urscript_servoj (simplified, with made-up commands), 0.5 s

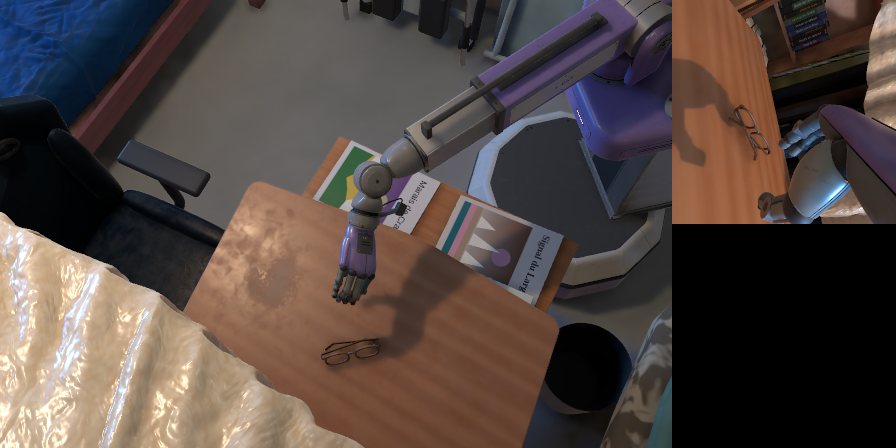R joints -20 86 142 52 -46 -100, 725 370 852, 52 23 -82, 0 96 27, 55, tips 15 13 122, 21 82 123, 4 83 123, -12 82 120, -28 84 106. Torso joints 541. Camera 702 816 2164, 2 -41 -91, -98 19 -10
servoj([-0.3525, 1.4981, 0.142, 0.9085, -0.8102, -1.7526])
rq_move(104)
set_thumb([0.015, 0.013, 0.122])
set_index([0.021, 0.082, 0.123])
set_middle([0.004, 0.083, 0.123])
set_ring([-0.012, 0.082, 0.120])
set_little([-0.028, 0.084, 0.106])
set_torso([0.541])

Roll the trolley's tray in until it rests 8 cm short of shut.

servoj([-0.1650, 1.4874, 0.080, 0.9935, -0.9047, -1.8140])
set_thumb([0.015, 0.012, 0.122])
set_index([0.021, 0.083, 0.123])
set_ring([-0.012, 0.083, 0.120])
